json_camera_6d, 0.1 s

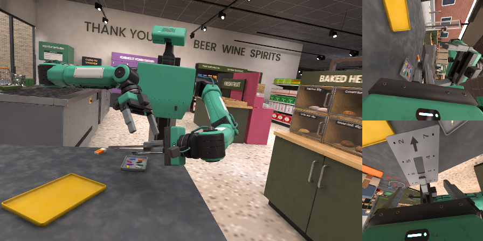R -117 31 671, 36 88 -31, 46 12 88, 110. L -103 82 658, -89 7 45, -1 -99 13, 6. Camera 343, 11 -98 -18
{"right": {"position": [-0.117, 0.031, 0.671], "rotation": [-0.810, 0.460, 0.364, 0.461, 0.116, 0.880], "gripper": 0.110}, "left": {"position": [-0.103, 0.082, 0.658], "rotation": [-0.459, -0.112, -0.881, -0.012, -0.991, 0.132], "gripper": 0.006}}

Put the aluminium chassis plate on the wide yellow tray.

{"right": {"position": [-0.111, 0.044, 0.668], "rotation": [-0.810, 0.460, 0.364, 0.461, 0.116, 0.880], "gripper": 0.110}, "left": {"position": [-0.103, 0.081, 0.658], "rotation": [-0.458, -0.112, -0.882, -0.008, -0.991, 0.130], "gripper": 0.000}}
